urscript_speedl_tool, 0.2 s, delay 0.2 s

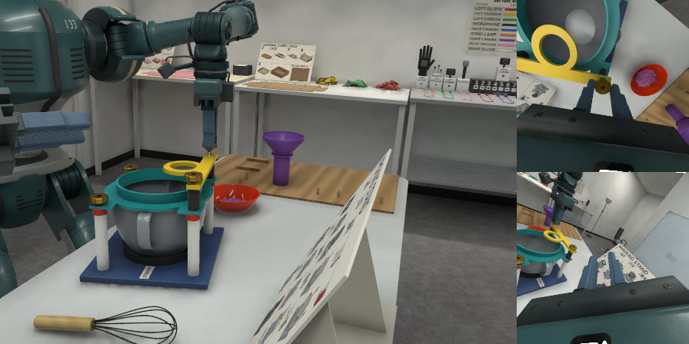R -216 132 579, 79 1 61, 44 -71 -55, 20. L -86 224 939, 1 100 0, 5 0 100, 28. Base. Camera 439, 1 29 96, 100 -4 0

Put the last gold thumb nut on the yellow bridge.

speedl(in_tool([0.000, 0.000, 0.000, 0.00, 0.00, 0.00]), a=5) # right
rq_move(209) # right
speedl(in_tool([0.000, -0.003, 0.022, 0.00, 0.00, 0.00]), a=5) # left
rq_move(255) # left
set_base([0.000, 0.000, 0.00])
